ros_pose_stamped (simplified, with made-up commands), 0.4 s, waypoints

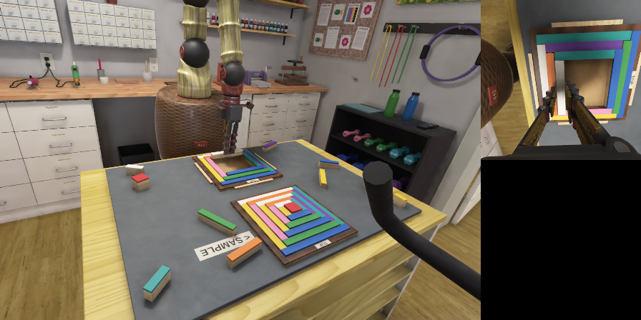R 397 63 929, 0 -1 -100, 99 17 0, 18. Base. Camera 1253 -233 1322, -83 34 -44, 34 94 9
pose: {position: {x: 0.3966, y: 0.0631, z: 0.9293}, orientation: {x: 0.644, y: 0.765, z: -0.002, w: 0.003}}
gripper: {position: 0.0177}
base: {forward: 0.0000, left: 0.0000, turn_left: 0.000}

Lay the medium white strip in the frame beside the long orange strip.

pose: {position: {x: 0.3929, y: 0.0616, z: 0.9149}, orientation: {x: 0.644, y: 0.765, z: -0.001, w: -0.001}}
gripper: {position: 0.0120}
base: {forward: 0.0000, left: 0.0001, turn_left: 0.000}
